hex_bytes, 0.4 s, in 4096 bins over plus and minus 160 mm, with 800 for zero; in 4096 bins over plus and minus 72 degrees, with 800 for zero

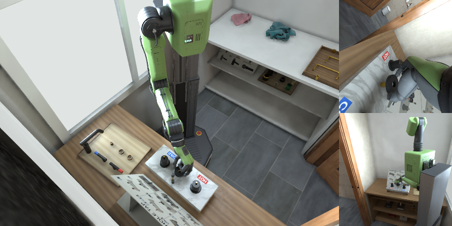R 19 1027 448, -32 86 -39, 77 0 -64, 34, tips 15 11 125, 15 75 125, 6 45 63, -10 43 56. Camera 1160, -3 79 62, 100 3 0

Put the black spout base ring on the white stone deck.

89E7FF90E800800800CE8800800800800800800800800800800800800
